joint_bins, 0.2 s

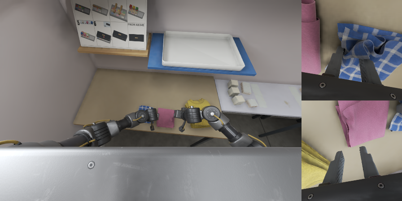R joints 10 29 -36 109 -55 -65 107, 422 -187 890, 38 14 -91, 10 98 19, 30. L joints 25 2 -68 64 -13 -67 72, 459 4 776, 34 4 -94, 10 99 8, 30. Torso joints 942. Base. Head 0 60. Camera 116 -1 1621, 50 0 -87, 0 -100 0

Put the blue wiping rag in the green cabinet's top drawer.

128 128 128 128 128 128 128 69 128 128 128 129 128 128 128 63 128 128 128 128 128 128
